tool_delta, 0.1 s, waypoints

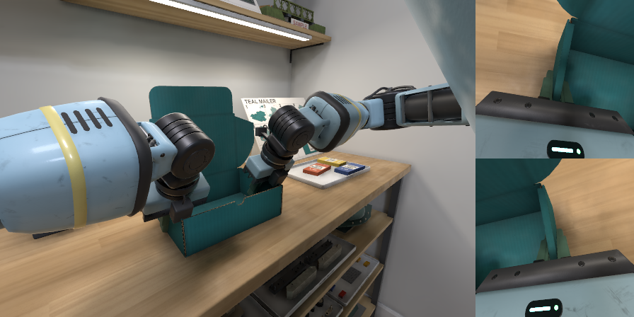R 42 236 532, -31 85 43, 80 -1 60, 9. L -141 241 392, -30 85 43, 81 -1 59, 9. Base. Camera 1086, 0 26 96, 100 1 0

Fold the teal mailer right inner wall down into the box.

R502501499501500500501 L499499503501502500496 B500500500
